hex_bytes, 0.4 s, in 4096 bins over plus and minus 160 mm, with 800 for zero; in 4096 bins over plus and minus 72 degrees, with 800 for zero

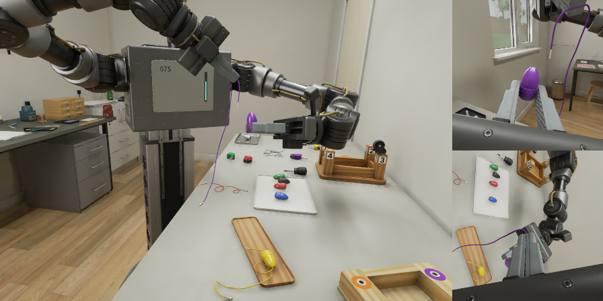R 14 8 642, 69 59 42, 62 -78 9, 0. L 65 117 594, -96 -6 -28, -28 24 93, 23. Base. Camera 406, 1 28 96, 100 -3 0

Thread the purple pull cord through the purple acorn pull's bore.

7938457BE7CE80D7B2FFF80A7F38197FB80C805FF1800800800
